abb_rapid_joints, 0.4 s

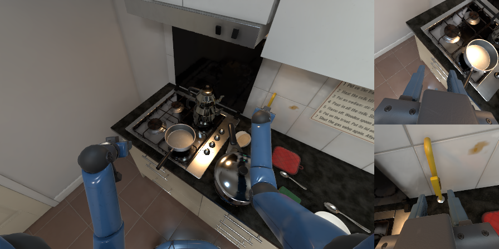R joints 11 26 77 -26 -50 30, 737 -424 262, 70 -48 -53, -57 -82 0, 42. L joints 7 -3 145 1 -100 -1, 470 259 348, 67 6 -74, 10 -100 0, 46. Torso joints 839. Base. Head 0 50. Camera 108 0 911, 64 0 -77, 0 -100 0
T_ROB_R: MoveAbsJ [11.3,26.2,76.8,-26.2,-50.2,30.1], vmax, fine, tool0;
T_ROB_R: g_MoveTo 41.8;
T_ROB_L: MoveAbsJ [6.9,-3.3,144.7,0.9,-99.5,-0.8], vmax, fine, tool0;
T_ROB_L: g_MoveTo 46.1;
Set_torso [839.3];
Set_base [0.0,0.0,0.0];
Set_head [0.1,50.0];

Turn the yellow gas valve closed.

T_ROB_R: MoveAbsJ [13.0,36.4,55.1,-32.4,-37.7,38.3], vmax, fine, tool0;
Set_base [0.0,0.1,0.0];
Set_head [0.2,49.9];
